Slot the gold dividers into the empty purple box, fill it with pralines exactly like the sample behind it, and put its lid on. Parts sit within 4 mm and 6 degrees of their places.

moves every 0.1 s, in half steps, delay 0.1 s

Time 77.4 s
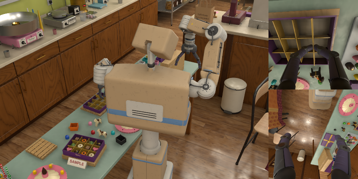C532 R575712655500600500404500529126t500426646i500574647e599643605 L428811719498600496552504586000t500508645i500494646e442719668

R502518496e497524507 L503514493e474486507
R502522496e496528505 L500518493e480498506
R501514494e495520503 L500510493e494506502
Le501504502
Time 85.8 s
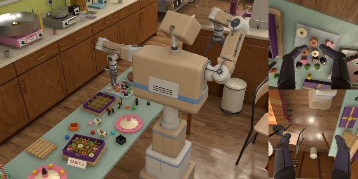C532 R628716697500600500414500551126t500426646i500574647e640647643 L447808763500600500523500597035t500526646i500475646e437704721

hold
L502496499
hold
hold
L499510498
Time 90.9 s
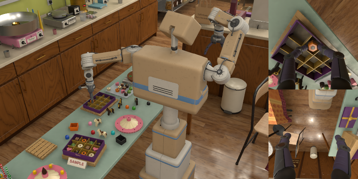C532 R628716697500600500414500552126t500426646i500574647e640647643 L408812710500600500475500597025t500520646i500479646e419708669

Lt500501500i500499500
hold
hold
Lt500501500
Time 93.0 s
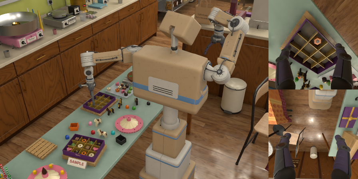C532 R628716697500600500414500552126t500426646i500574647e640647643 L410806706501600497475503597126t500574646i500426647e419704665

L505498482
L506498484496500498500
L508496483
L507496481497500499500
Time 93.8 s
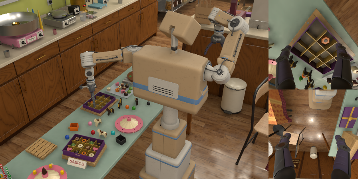C532 R628716697500600500414500552126t500426646i500574647e640647643 L412806699502600492475508596126t500575646i500426646e419703663

L508498483496500498500
L508498483496500498500
L506496484497500499500
L506496484497500499500
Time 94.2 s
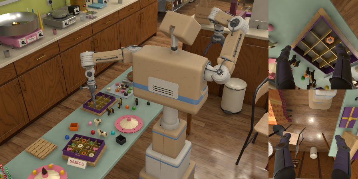C532 R628716697500600500414500552126t500426646i500574647e640647643 L413806696503599490475511596126t500575646i500426646e419702662

L507498481497500499500
L507498481496500500500
L506494484497500499500
L506492487497500499500
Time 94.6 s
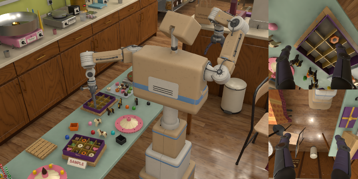C532 R628716696500600500414500552126t500426646i500574647e640647643 L415806693503599487475513596126t500575646i500426647e419702661

hold
hold
hold
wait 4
L502512496e502516499
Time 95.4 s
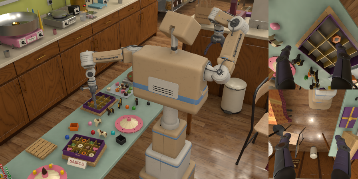C532 R628716697500600500414500552126t500426646i500574647e640647643 L415805692503599486475514596126t500575646i500426646e419701661

L502524496
L501524497
L501516497
L501508497
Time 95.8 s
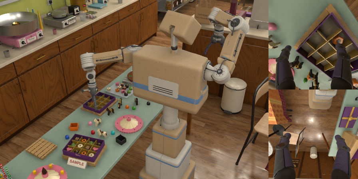C532 R628716697500600500414500551126t500426646i500574647e640647643 L415810692503599486475514596126t500575646i500426647e419704661

L501502497
hold
L501500497t500499500
L498500497
L496500498
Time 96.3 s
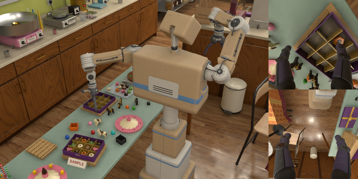C532 R628716696500600500414500552126t500426646i500574647e640647643 L415811692503599487475513596126t500575646i500426647e419705662

L493500497
L493498497
L493498497t500498500
L493498497
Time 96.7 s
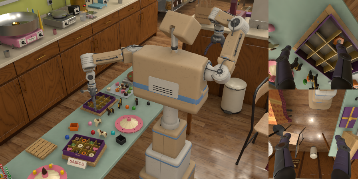C532 R628716697500600500414500552126t500426646i500574647e640647643 L414811692503599487475513596126t500575646i500426647e419705662

L493498497
L493498497
hold
Lt500499501
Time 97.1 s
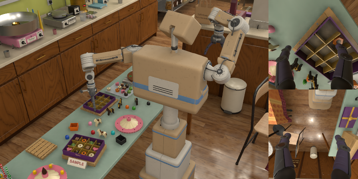C532 R628716697500600500414500552126t500426646i500574647e640647643 L413811692503599487475513596126t500574645i500426647e419705662

L502488496
L505474497
L511462495t500501500
L517460494
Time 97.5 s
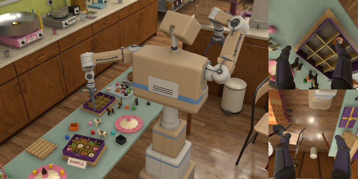C532 R628716697500600500414500552126t500426646i500574647e640647643 L413808692503599487475514596126t500573646i500426647e419703662

L516472495
hold
hold
hold
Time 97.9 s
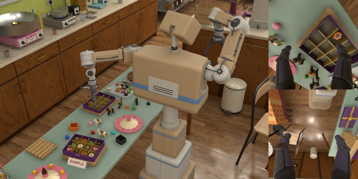C532 R628716696500600500414500552126t500426646i500574647e640647643 L415803692503599487475514596126t500575646i500426647e419700660

hold
L498498501500478500500e500512500
L496498505500458500500
L497504507500460500500
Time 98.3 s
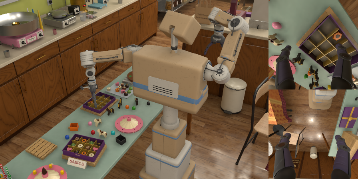C532 R628716697500600500414500552126t500426646i500574647e640647643 L415803692504599486470514594126t500575646i500426647e419701660

L498508504500476500500
L500506500500488500500
hold
L501498497
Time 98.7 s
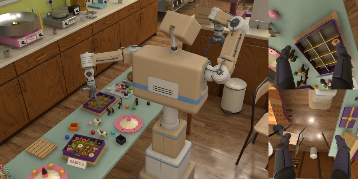C532 R628716697500600500414500552126t500426646i500574647e640647643 L415805693507599487451514586126t500575646i500426647e419703661

hold
L502500499
L500512500
L500524500
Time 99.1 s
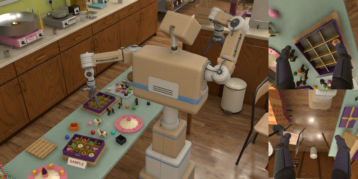C532 R628716697500600500414500552126t500426646i500574647e640647643 L415806694507599487451514586126t500575646i500426647e419703661

L501522497
L501516497
L501508497
L501504497
